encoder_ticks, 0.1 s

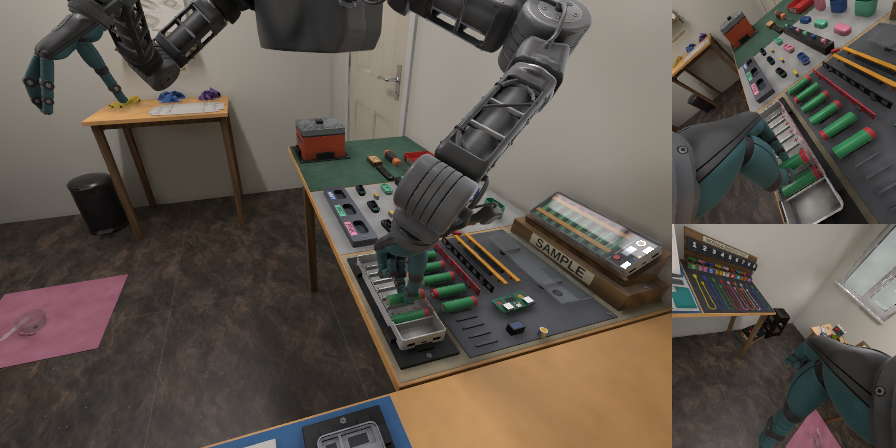R joints 49 18 -50 111 22 -104 54, 529 -36 313, 0 0 -100, 100 0 0, 96, tips 15 -12 123, 21 106 124, 4 106 125, -13 107 122. L joints -26 69 3 93 89 -80 -125, 296 528 48, 12 20 -97, 50 83 23, 5, tips 15 -33 124, 16 -60 125, 6 -45 62, -11 -43 56. Torso joints 457. Base. Camera 659 715 431, -61 -58 -53, -69 73 0
2605,2254,1483,3314,2293,861,2666,96,15,-12,123,21,106,124,4,106,125,-13,107,122,1747,2831,2082,3108,3058,1138,625,5,15,-33,124,16,-60,125,6,-45,62,-11,-43,56,457,0,0,2048

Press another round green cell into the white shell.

2605,2254,1483,3315,2293,861,2666,96,15,-12,123,21,106,124,4,106,125,-13,107,122,1753,2828,2074,3106,3053,1140,625,0,16,-42,121,18,-50,122,6,-45,62,-10,-43,56,457,0,0,2048
